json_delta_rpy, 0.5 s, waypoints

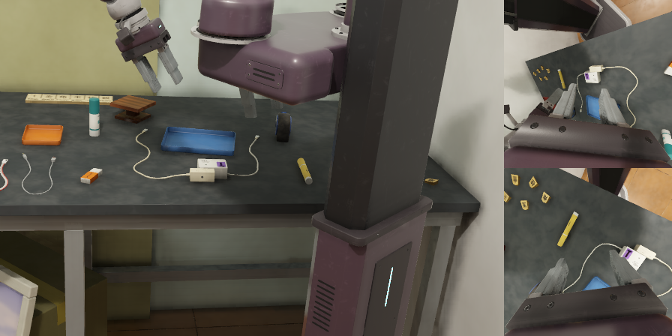R 263 -151 153, -27 -6 -96, 1 100 -6, 78. L 341 79 230, -35 -37 -86, 79 39 -48, 44. Base. Camera -712 1005 630, 60 -70 -38, -73 -68 9

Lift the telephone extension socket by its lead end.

{"right": {"position": {"x": 16.1, "y": 58.6, "z": -48.9}, "rotation": {"roll": 2.4, "pitch": -19.6, "yaw": 36.4}}, "left": {"position": {"x": 0.9, "y": -25.3, "z": -0.8}, "rotation": {"roll": 1.0, "pitch": -14.0, "yaw": -44.4}}, "base": {"forward": 0.1, "left": 0.0, "turn_left": 0.0}}
